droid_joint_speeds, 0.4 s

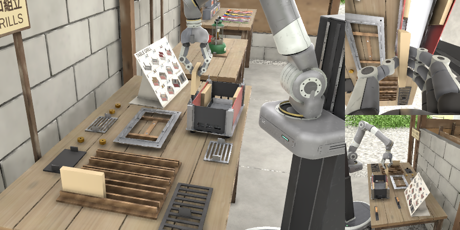R joints 15 21 -59 106 -6 79 109, 258 -423 273, -7 5 -100, -85 51 8, 13, tips 0 -18 175, 30 18 177, 0 18 177, -30 18 178. Torso joints 751. Base. Camera 826 925 724, -30 -86 -41, -95 32 1

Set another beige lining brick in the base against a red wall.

[0.23, 0.18, 0.02, 0.08, 0.28, -0.20, -0.01, 1.00, 0.000, 0.000, 0.000, 0.000, 0.000, 0.000, 0.000, 0.000, 0.000, 0.000, 0.000, 0.000, 0.000, 0.000, 0.000, 0.000]
